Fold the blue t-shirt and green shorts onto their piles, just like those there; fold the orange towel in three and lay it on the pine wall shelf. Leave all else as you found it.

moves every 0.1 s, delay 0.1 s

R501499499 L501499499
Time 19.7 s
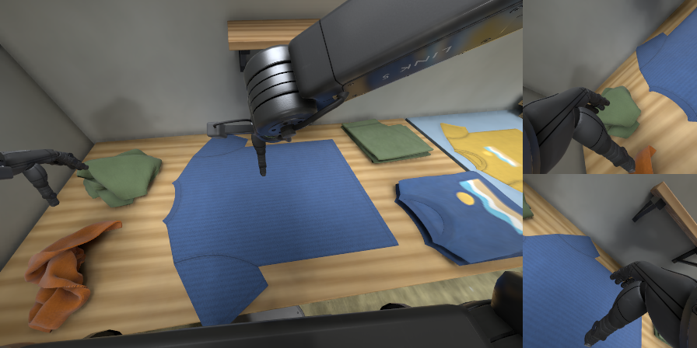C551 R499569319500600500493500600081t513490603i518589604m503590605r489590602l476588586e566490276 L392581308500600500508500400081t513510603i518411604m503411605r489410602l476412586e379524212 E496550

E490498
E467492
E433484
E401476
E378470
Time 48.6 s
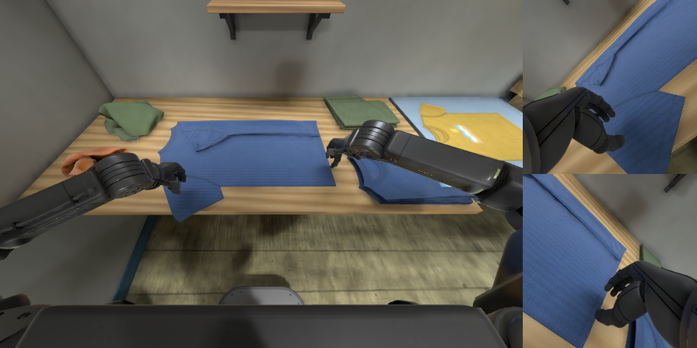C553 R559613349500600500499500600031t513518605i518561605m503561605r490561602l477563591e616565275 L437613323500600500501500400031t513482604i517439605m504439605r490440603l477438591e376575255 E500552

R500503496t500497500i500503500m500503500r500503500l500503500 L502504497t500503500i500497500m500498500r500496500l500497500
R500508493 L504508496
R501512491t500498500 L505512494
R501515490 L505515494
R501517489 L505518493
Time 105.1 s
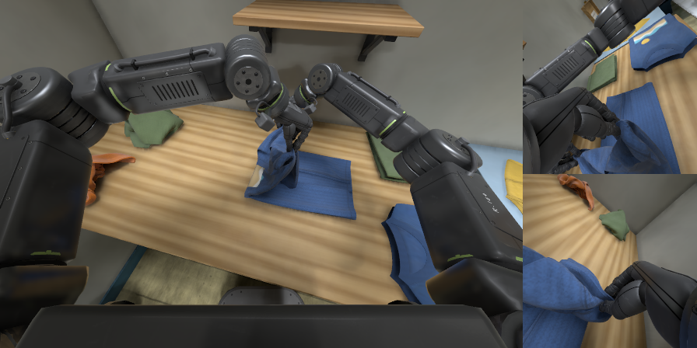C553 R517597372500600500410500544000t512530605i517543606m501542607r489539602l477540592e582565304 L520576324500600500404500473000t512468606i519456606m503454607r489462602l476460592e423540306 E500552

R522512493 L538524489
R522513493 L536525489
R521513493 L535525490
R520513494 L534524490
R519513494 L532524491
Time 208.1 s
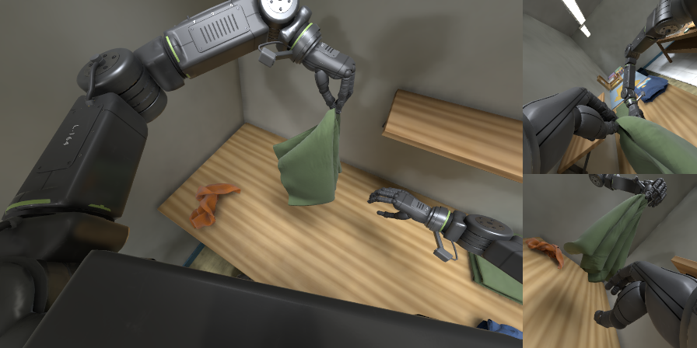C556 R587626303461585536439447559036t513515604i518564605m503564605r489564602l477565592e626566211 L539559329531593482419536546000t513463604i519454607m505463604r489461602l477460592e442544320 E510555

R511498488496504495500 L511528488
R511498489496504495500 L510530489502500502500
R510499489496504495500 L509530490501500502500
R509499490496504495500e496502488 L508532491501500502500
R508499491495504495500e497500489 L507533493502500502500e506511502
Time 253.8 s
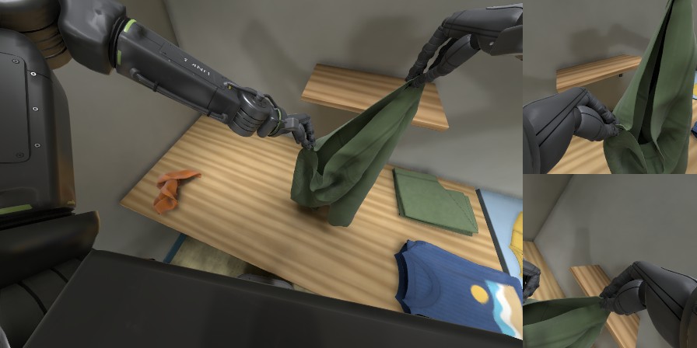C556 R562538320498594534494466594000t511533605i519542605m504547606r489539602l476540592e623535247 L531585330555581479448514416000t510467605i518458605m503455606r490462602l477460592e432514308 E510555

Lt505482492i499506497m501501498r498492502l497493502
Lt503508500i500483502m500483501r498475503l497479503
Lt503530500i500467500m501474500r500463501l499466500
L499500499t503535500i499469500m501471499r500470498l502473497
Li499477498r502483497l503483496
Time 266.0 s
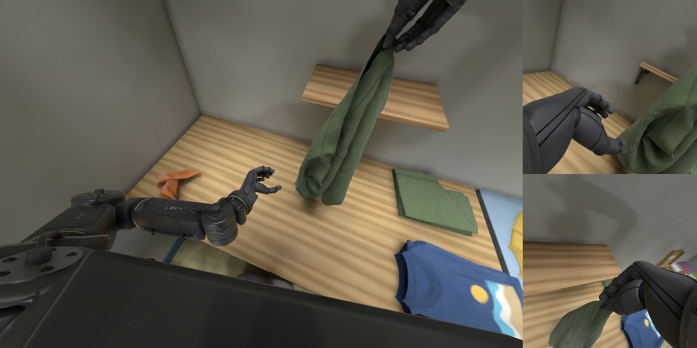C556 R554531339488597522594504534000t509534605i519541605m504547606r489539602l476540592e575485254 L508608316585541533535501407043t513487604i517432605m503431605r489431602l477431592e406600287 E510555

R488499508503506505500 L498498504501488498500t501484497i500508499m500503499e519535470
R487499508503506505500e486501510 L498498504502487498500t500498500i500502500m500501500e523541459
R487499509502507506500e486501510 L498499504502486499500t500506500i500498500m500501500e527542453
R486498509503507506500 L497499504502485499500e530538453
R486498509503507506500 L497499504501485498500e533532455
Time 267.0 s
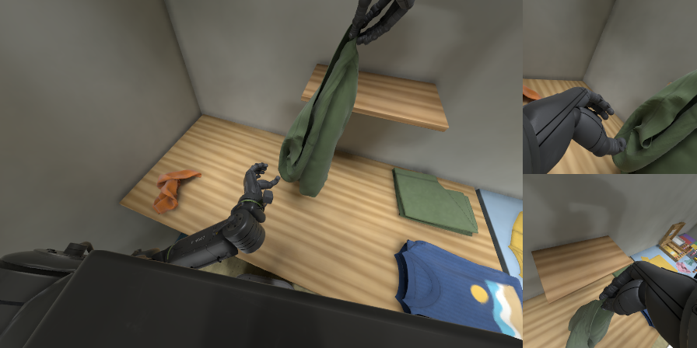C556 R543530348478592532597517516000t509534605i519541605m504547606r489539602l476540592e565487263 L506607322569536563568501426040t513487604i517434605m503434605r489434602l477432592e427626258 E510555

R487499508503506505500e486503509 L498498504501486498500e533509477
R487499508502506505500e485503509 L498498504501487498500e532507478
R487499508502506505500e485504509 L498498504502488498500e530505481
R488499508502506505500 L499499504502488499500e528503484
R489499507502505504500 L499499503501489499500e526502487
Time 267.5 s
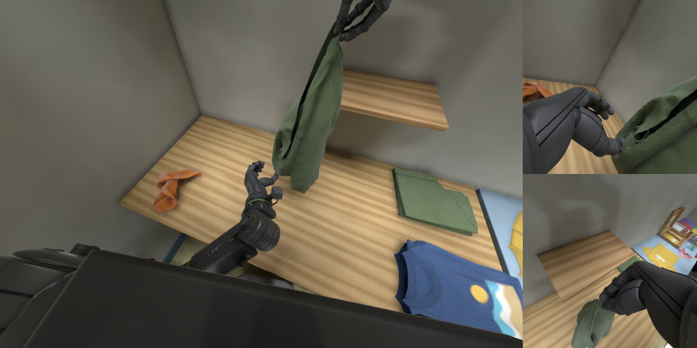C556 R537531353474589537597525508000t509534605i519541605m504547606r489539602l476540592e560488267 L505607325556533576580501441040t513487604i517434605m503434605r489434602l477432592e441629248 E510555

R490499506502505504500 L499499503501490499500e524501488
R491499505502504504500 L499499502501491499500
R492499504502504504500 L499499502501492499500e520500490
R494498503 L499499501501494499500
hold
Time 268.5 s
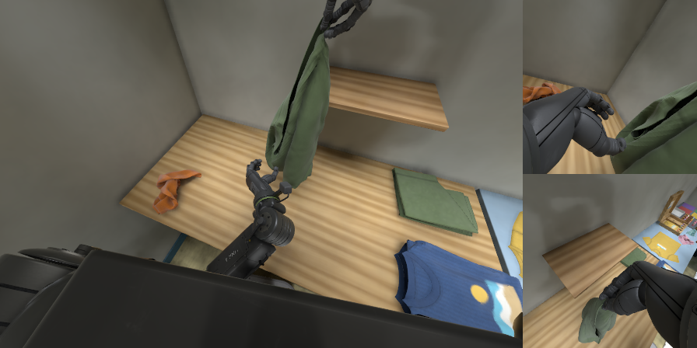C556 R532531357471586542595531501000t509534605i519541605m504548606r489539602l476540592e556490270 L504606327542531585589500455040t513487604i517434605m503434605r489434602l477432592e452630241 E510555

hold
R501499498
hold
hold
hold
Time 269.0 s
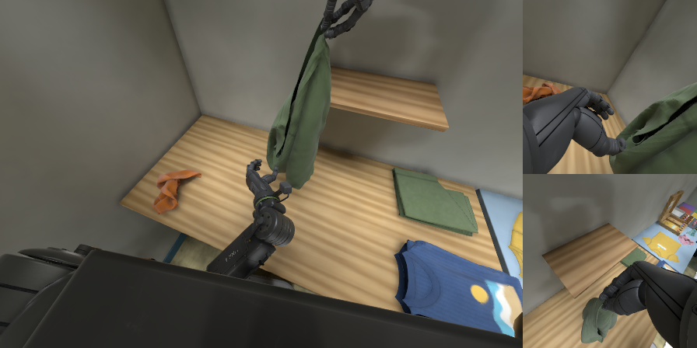C556 R532531357471586542595531501000t509534605i519541605m504548606r489539602l476540592e556490270 L504606327543531585589500455040t513487604i517434605m503434605r489434602l477432592e452630242 E510555

hold
hold
hold
hold
hold
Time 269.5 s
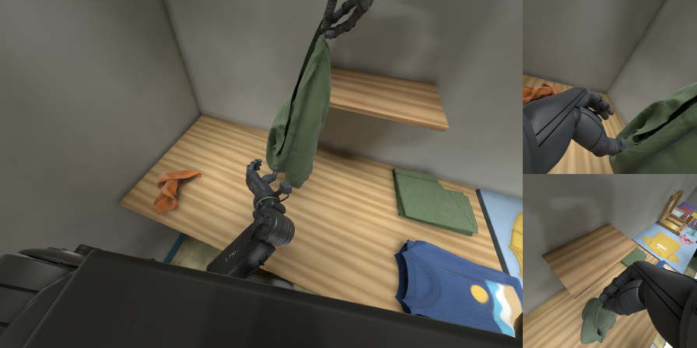C556 R532531357471586542595531501000t509534605i519541605m504548606r489539602l476540592e556490270 L504606327543531585589500455040t513487604i517434605m503434605r489434602l477432592e452630242 E510555

hold
hold
hold
L501500503e505499499
L501501508e509499499
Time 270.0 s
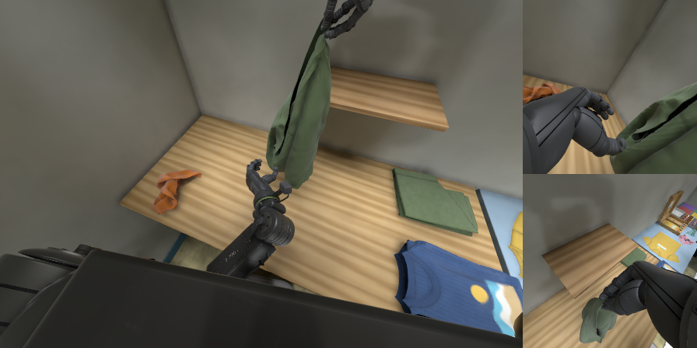C556 R532531357471586542595531501000t509534605i519541605m504548606r489539602l476540592e556490270 L504606327543531585589500455040t513487604i517434605m503434605r489434602l477432592e452630242 E510555

L502503513501499500500
L503504515501498499500
L504505517502498499500e504500518
L504504518501498499500e503499521
L503504519501498499500
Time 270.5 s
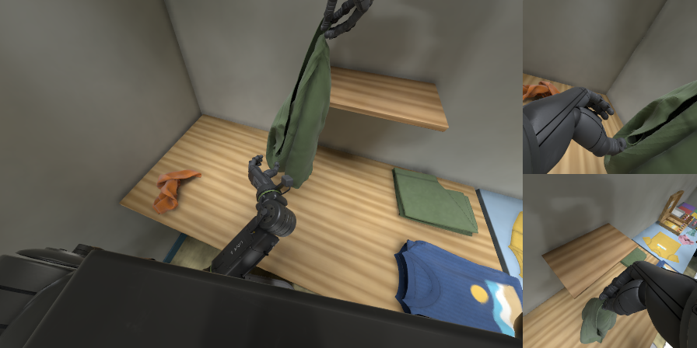C556 R532531357471586542595531501000t509534605i519541605m504548606r489539602l476540592e556490270 L505608334541529586590500457040t513487604i517434605m503434605r489434602l477432592e455630243 E510555

L503504518501498499500
L503504516501498500500e504499516
L503503513501498500500e501499517
L502502508501499500500
hold
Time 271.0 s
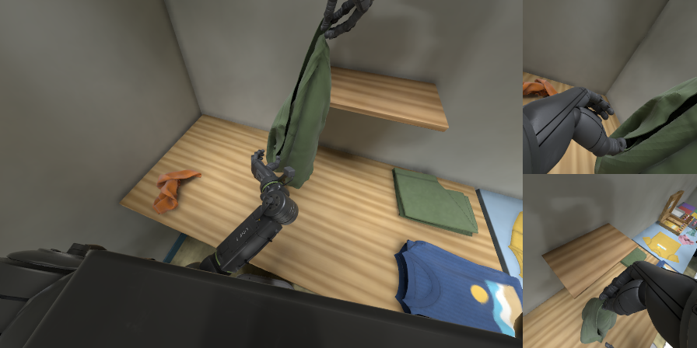C556 R532531356471586542595531501000t509534605i519541605m504548606r489539602l476540592e556490270 L506610341539528588592500460040t513487604i517434605m503434605r489434602l477432592e457629251 E510555

hold
L499499499
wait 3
L500500501
L501500503
L501500506
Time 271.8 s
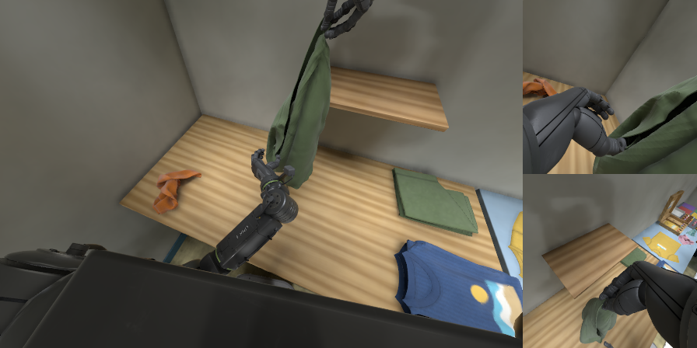C556 R532531356471586542595531501000t509534605i519541605m504548606r489539602l476540592e556490270 L506610342539528588592500460040t513487604i517434605m503434605r489434602l477432592e456629252 E510555

L501500507
L501501508
L501501509
L500500510
L500500510
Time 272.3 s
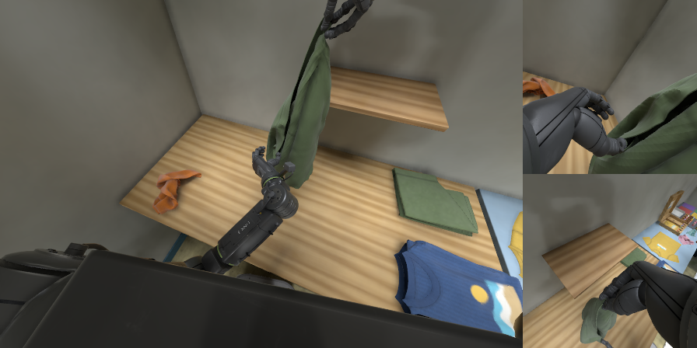C556 R532531356471586542595531501000t509534605i519541605m504548606r489539602l476540592e556490270 L507611345539528588592500460040t513487604i517434605m503434605r489434602l477432592e457629254 E510555

L501500509
L501501508
L501501507
L500500506
hold
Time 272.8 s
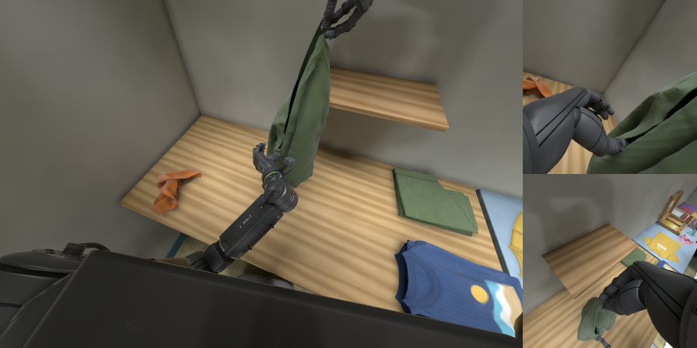C556 R532531356471586542595531501000t509534605i519541605m504548606r489539602l476540592e556490270 L507611350539528588592500460040t513487604i517434605m503434605r489434602l477432592e459628257 E510555

L500500501
hold
hold
hold
hold
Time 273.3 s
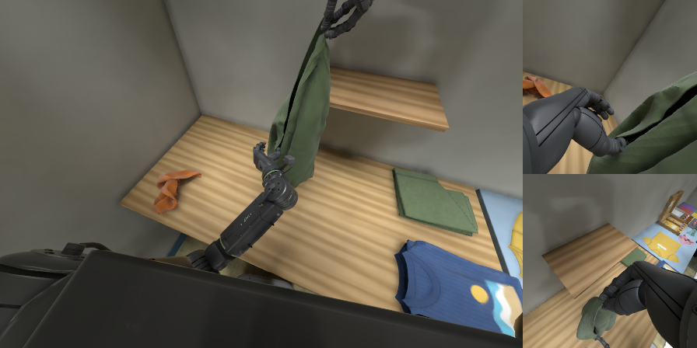C556 R532531356471586542595531501000t509534605i519541605m504548606r489539602l476540592e556490270 L507611351539528588592500460040t513487604i517434605m503434605r489434602l477432592e459628258 E510555

hold
hold
hold
hold
hold
hold
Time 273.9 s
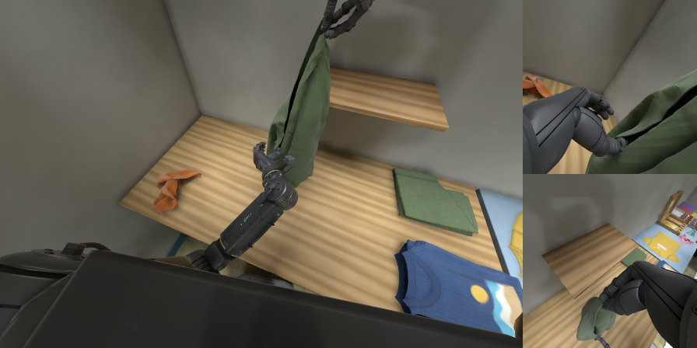C556 R532531356471586542595531501000t509534605i519541605m504548606r489539602l476540592e556490270 L507611351539528588592500460040t513487604i517434605m503434605r489434602l477432592e459628258 E510555

hold
hold
hold
hold
hold
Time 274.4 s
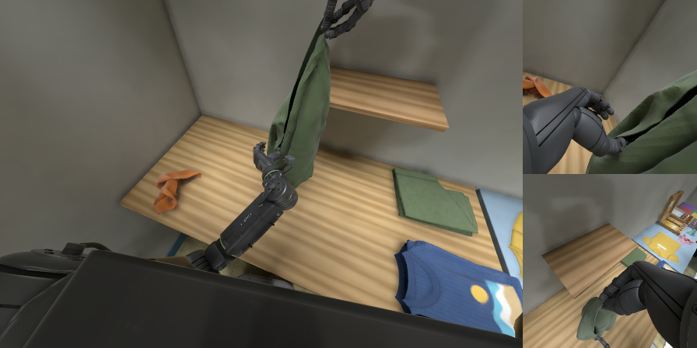C556 R532531356471586542595531501000t509534605i519541605m504548606r489539602l476540592e556490270 L507611351539528588592500460040t513487604i517434605m503434605r489434602l477432592e459628258 E510555

hold
L498499500
L497500502
L496500503
L496501504
L496501505
L495501506
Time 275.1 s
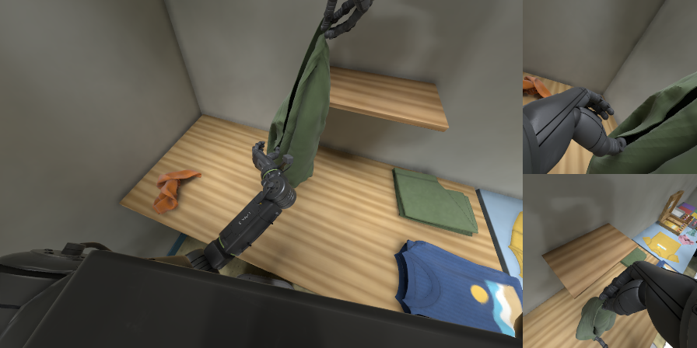C556 R532531356471586542595531501000t509534605i519541605m504548606r489539602l476540592e556490270 L506612352539528588592500460040t513487604i517434605m503434605r489434602l477432592e458628258 E510555

L495501506
L495501506e496499508
L496501506
L496501506
L497501505
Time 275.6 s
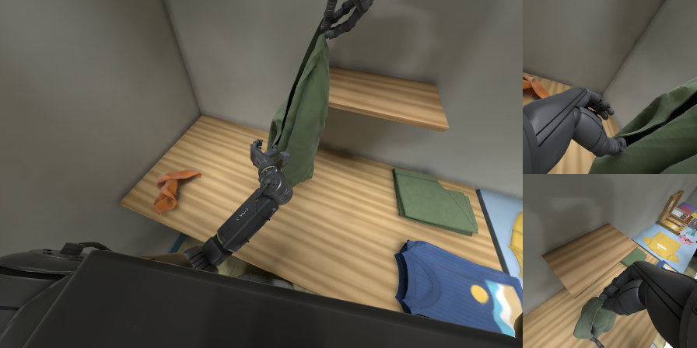C556 R532531356471586542595531501000t509534605i519541605m504548606r489539602l476540592e556490270 L505612355539528588592500460040t513487604i517434605m503434605r489434602l477432592e457628261 E510555

L497501504
hold
hold
hold
L500499499
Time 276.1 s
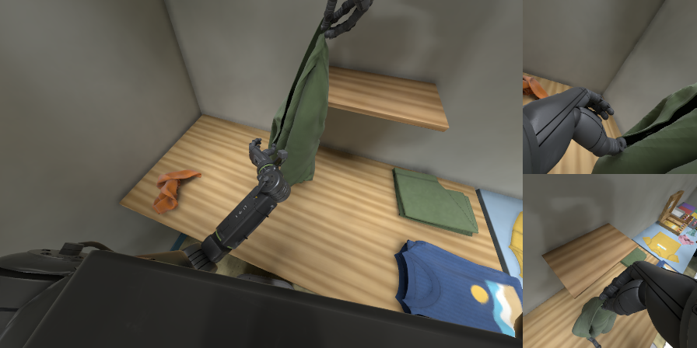C556 R532531356471586542595531501000t509534605i519541605m504548606r489539602l476540592e556490270 L504613357539528588592500460040t513487604i517434605m503434605r489434602l477432592e456627262 E510555

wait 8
L501500500500504500500t500497500i500502500m500502500r500503500l500504500
L502500501500509500500t500495500i500505500m500505500r500505500l500506500
L502500501500513500500r500505500l500506500
L502500501500514500500t500496500i500504500m500505500r500505500l500505500
L502499500500515500500t500497500i500504500m500505500r500506500l500505500e476499506
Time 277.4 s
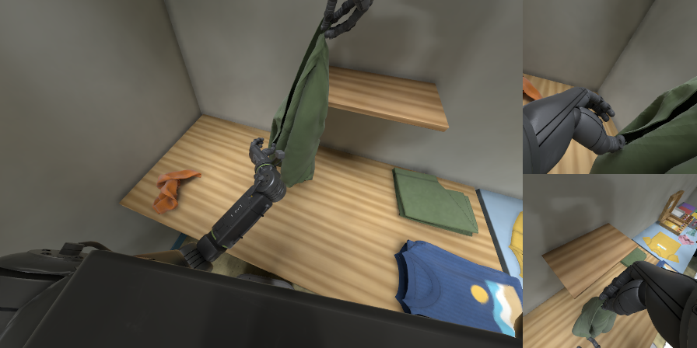C556 R532531356471586542595531501000t509534605i519541605m504548606r489539602l476540592e556490270 L505613358547528584587500451032t513483604i517439605m504438605r489438602l477438592e453628262 E510555

L503499500500515500500i500504500r500506500l500505500e472496511
L503499499500515500500t499497500i500504500m500505500r500506500l500505500
L502499499500514500500i500504500m500504500r500506500l500505500
L502500499500514500500t500497500i500504500m500505500r500506500l500505500e474495510
L502499499500514500500t500497500i500504500m500505500r500506500l500505500
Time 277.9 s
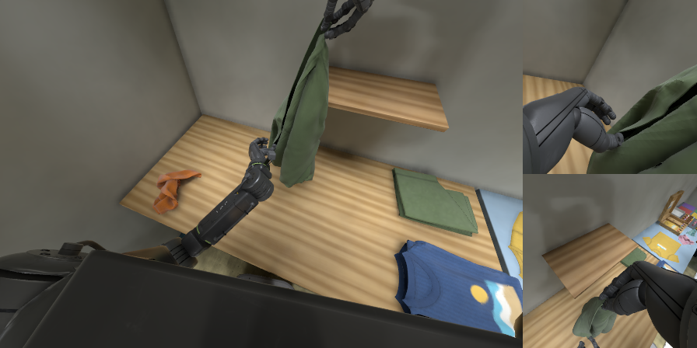C556 R532531356471586542595531501000t509534605i519541605m504548606r489539602l476540592e556490270 L506613358564528572575500434022t512479604i517444605m504445605r489447602l477446592e443627265 E510555

L503499498500510500500t500497500i500504500m500505500r500506500l500505500
L502499497t500496500i500504500m500505500r500506500l500505500
L503499496t500496500i500504500m500505500r500506500l500505500
L503499496t500496500i500504500m500505500r500506499l500505500
L503499496t500496500i500504500m500505500r500506499l501505500
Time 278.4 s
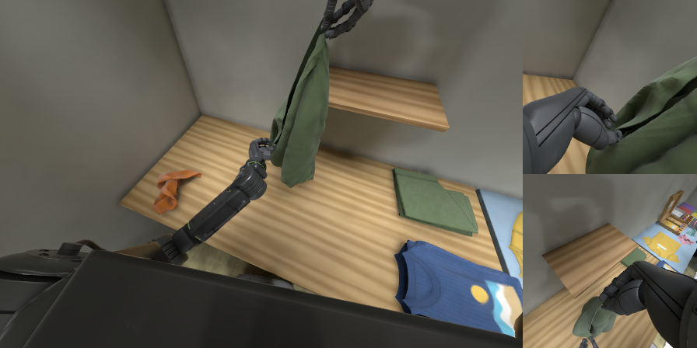C556 R532531356471586542595531501000t509534605i519541605m504548606r489539602l476540592e556490270 L508613357571528565567500426010t513474604i517451605m504453605r489457603l476454592e437625267 E510555

Lt500496500i500504500m500505500l501505500
L501500497t500496500i500505500m500505500l500504500
Lt500496500i500505500m500505500
Lt500496501i500505500m500504500
Lt500495501i500505499
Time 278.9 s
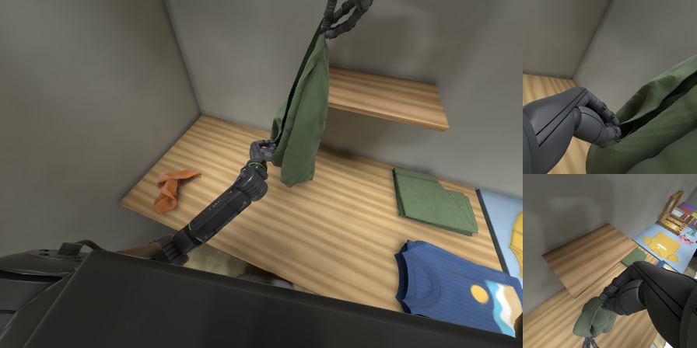C556 R532531356471586542595531501000t509534605i519541605m504548606r489539602l476540592e556490270 L508613356571528565567500426000t513469604i517456606m503460606r489462602l476460592e437626267 E510555

Lt500494499i500505498
Lt500491499
Lt500489497i500504498m500503498
Lt501480492i499510496m501506496
Lt503471486i498515494m501509495
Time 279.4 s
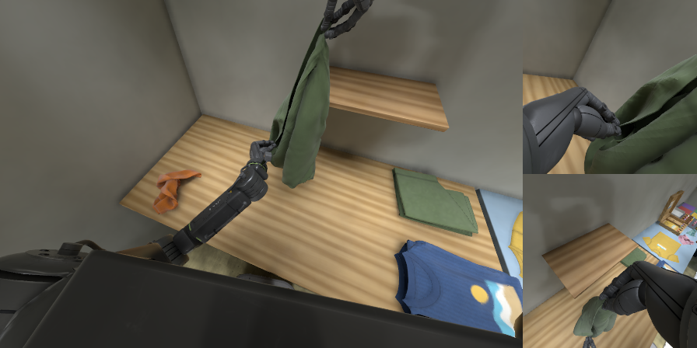C556 R532531356471586542595531501000t509534605i519541605m504548606r489539602l476540592e556490270 L508613356571528565567500426000t513468606i518457605m503461606r489462602l476460592e437626266 E510555

Lt503470484i498517492
Lt503471485
hold
hold
hold
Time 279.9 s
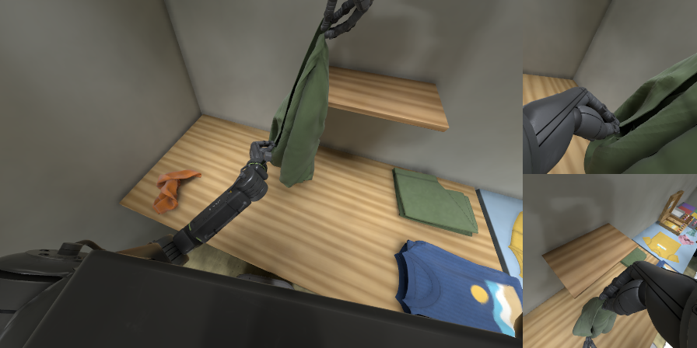C556 R532531356471586542595531501000t509534605i519541605m504548606r489539602l476540592e556490270 L508613356571528565567500426000t512465605i517458605m504461606r489462602l476460592e437626266 E510555

hold
hold
hold
hold
hold
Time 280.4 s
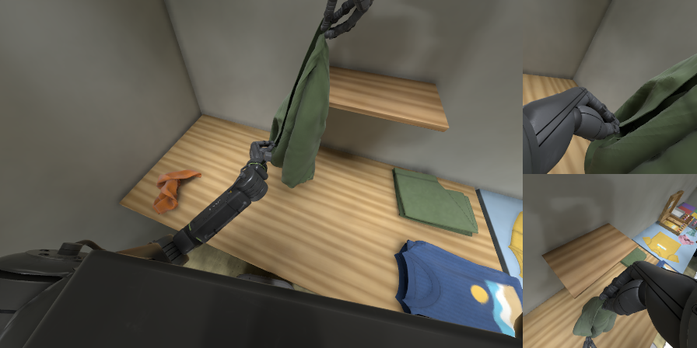C556 R532531356471586542595531501000t509534605i519541605m504548606r489539602l476540592e556490270 L508613356571528565567500426000t512465605i517458605m504461606r489462602l476460592e437626266 E510555

hold
hold
hold
hold
hold
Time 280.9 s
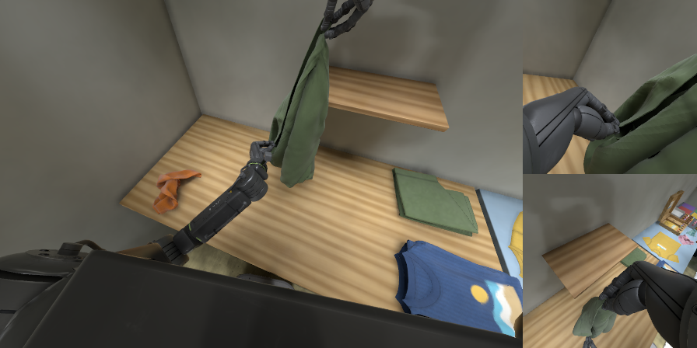C556 R532531356471586542595531501000t509534605i519541605m504548606r489539602l476540592e556490270 L508613356571528565567500426000t512465605i517458605m504461606r489462602l476460592e437626266 E510555

hold
hold
hold
hold
hold
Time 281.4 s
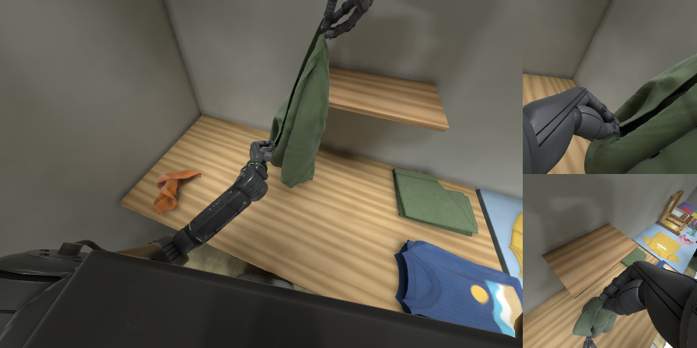C556 R532531356471586542595531501000t509534605i519541605m504548606r489539602l476540592e556490270 L508613356571528565567500426000t512465605i517458605m504461606r489462602l476460592e437626266 E510555

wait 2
L499498496500501500500
L497497493
L495497490500502501500
L494497488500502501500
L493496487499503501500
L493496487499503501500
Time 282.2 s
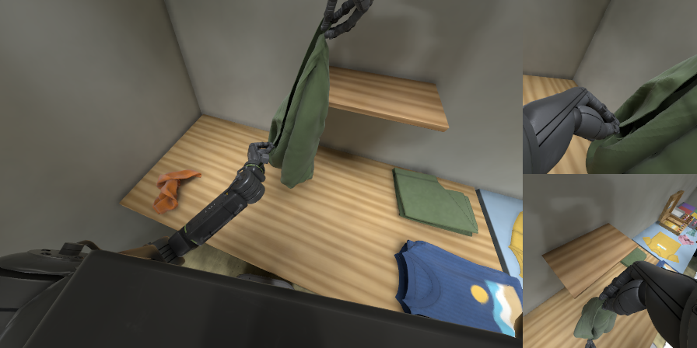C556 R532531356471586542595531501000t509534605i519541605m504548606r489539602l476540592e556490270 L507613353572529563566500425000t512465605i517458605m504461606r489462602l476460592e435626265 E510555

L493496487499503501500
L494496487499503501500
L494496488e487497499
L495496490500502501500e488497500
L497498493
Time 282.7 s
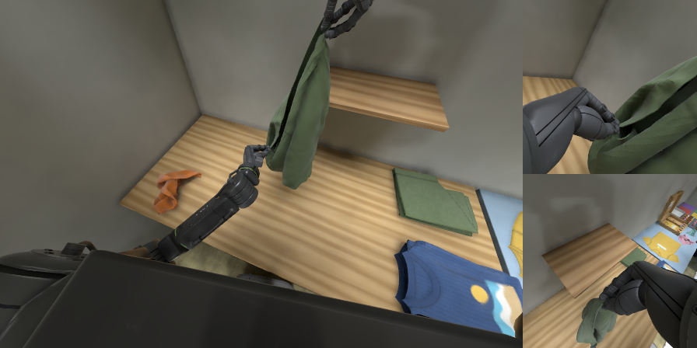C556 R532531356471586542595531501000t509534605i519541605m504548606r489539602l476540592e556490270 L504611349574531560563500422000t512465605i517458605m504461606r489462602l476460592e429625263 E510555

hold
hold
hold
hold
hold
hold
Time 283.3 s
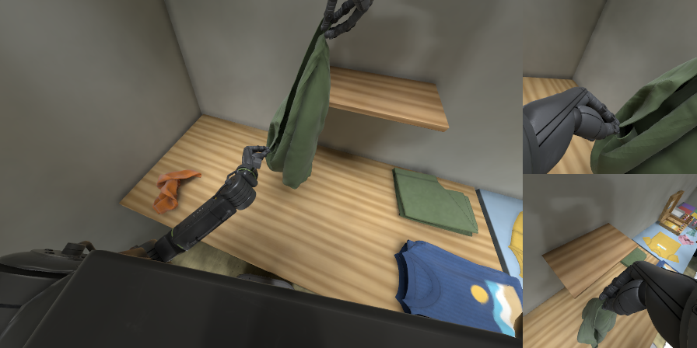C556 R532531356471586542595531501000t509534605i519541605m504548606r489539602l476540592e556490270 L503611348574531559562500422000t512465605i517458605m504461606r489462602l476460592e427624263 E510555

hold
hold
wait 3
R502499497500497499500 L498497499500503501500
R503500495499494497500 L496495499499505502500
R505501494498491496500e505497496 L493494500499507503500
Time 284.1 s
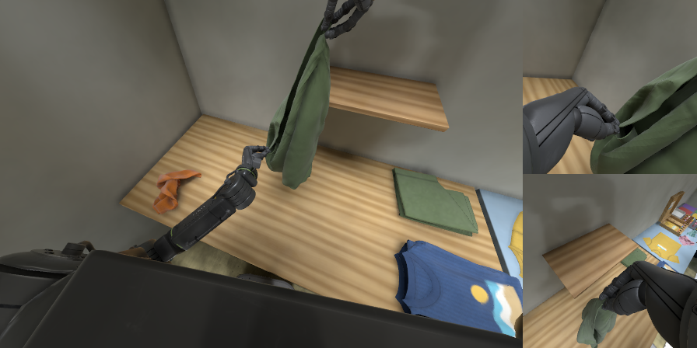C556 R532531356471586541595531502000t509534605i519541605m504548606r489539602l476540592e556490270 L503611348575531558561500421000t512465605i517458605m504461606r489462602l476460592e427624263 E510555

R506501493498489496500e506497495 L492495500499508503500
R507502493498488496500 L491496500499509503500
R507502492498487495500 L491496500499510503500
R508502491498487495500 L490495500498510504500
R509503490497486495500 L490495500498511504500
